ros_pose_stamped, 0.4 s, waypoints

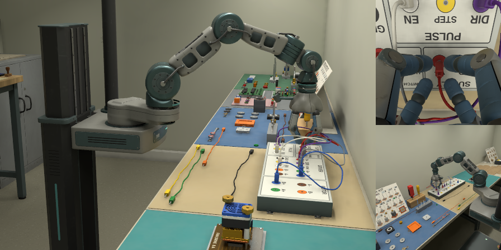R 669 54 89, 0 0 -100, 70 71 0, 29, tips 0 -23 157, 23 0 158, 0 25 158, -25 0 158. Base. Camera 618 -1551 525, -21 95 -24, 98 22 1
pose: {position: {x: 0.6685, y: 0.0538, z: 0.0888}, orientation: {x: 0.381, y: 0.925, z: 0.000, w: 0.003}}
gripper: {position: 0.0292}
thumb: {thumb_x: 0.0000, thumb_y: -0.0234, thumb_z: 0.1573}
index: {index_x: 0.0234, index_y: 0.0000, index_z: 0.1576}
middle: {middle_x: 0.0000, middle_y: 0.0248, middle_z: 0.1577}
ring: {ring_x: -0.0247, ring_y: 0.0000, ring_z: 0.1579}
base: {forward: 0.0000, left: 0.0000, turn_left: 0.000}

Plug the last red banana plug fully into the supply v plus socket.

pose: {position: {x: 0.6701, y: 0.0549, z: 0.0891}, orientation: {x: 0.380, y: 0.925, z: 0.000, w: 0.003}}
gripper: {position: 0.0207}
thumb: {thumb_x: 0.0000, thumb_y: -0.0184, thumb_z: 0.1573}
index: {index_x: 0.0185, index_y: 0.0000, index_z: 0.1577}
middle: {middle_x: 0.0000, middle_y: 0.0201, middle_z: 0.1572}
ring: {ring_x: -0.0187, ring_y: 0.0000, ring_z: 0.1576}
